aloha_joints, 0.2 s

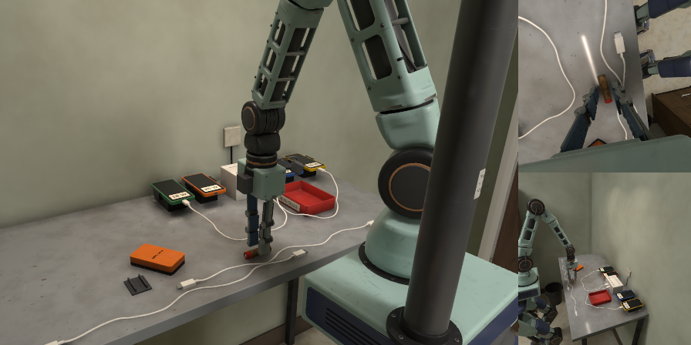R joints -23 19 -19 136 14 26 88, 356 35 837, 1 0 -100, -100 9 -1, 31. Torso joints 312. Base. Camera -269 574 1316, 71 -61 -36, -64 -77 3
[-0.407, 0.332, -0.325, 2.382, 0.240, 0.447, 1.540, 0.22, 0.312, 0.000, 0.000, 0.000]

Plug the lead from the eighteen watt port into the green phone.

[-0.387, 0.368, -0.303, 2.385, 0.268, 0.408, 1.514, 0.22, 0.313, 0.000, 0.000, 0.000]
